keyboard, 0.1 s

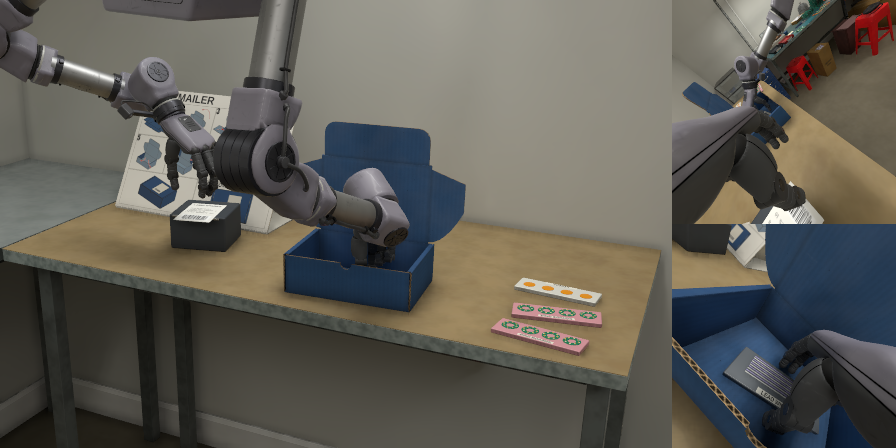R 59 598 1456, 0 100 0, 12 0 99, 63, tips 15 8 124, 24 85 125, 5 86 125, -11 40 66, -27 38 59. L -278 459 1581, 1 100 -1, -82 1 58, 66, tips 15 -7 125, 24 -87 125, 5 -87 126, -11 -40 66, -27 -38 59. Base. Camera 1415, 0 32 95, 100 -1 0

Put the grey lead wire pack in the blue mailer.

R> r14 z3 thumb 0 -2 0 index 0 3 0 middle 0 3 0
